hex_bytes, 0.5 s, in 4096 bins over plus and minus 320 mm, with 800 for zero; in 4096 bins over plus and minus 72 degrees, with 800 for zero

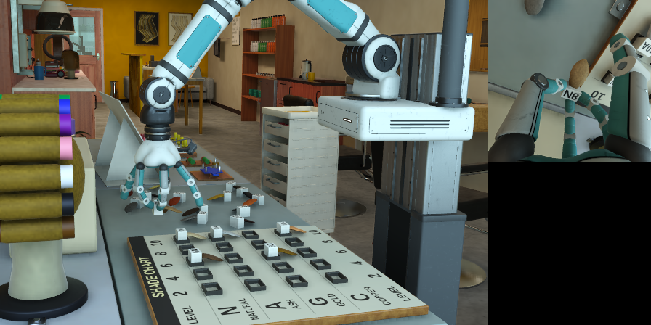R -193 348 1356, 0 100 0, -20 0 -98, 25, tips 0 -21 145, 92 -30 144, 13 19 146, -10 15 144, -95 -31 143. Base. Camera 433, 0 18 98, 100 -2 0

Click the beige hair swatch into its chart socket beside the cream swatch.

A17A548238087F982BF0C8008038028008008008067FC7FA8047FC7FF81A80D80B800800800
